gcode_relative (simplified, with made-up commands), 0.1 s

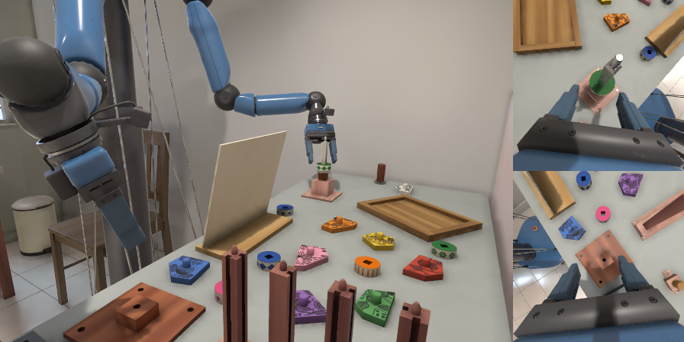R 483 -479 155, 16 33 -93, 90 -44 0, 70. L 530 282 118, 32 -47 -82, -83 -56 0, 69. Base. Camera 854 -765 346, -47 85 -24, 88 48 0

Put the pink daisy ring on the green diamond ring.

T2 G91 G1 X-6.6 Y18.2 Z-12.0 A0.0 B-0.1 C-1.7 S69.2
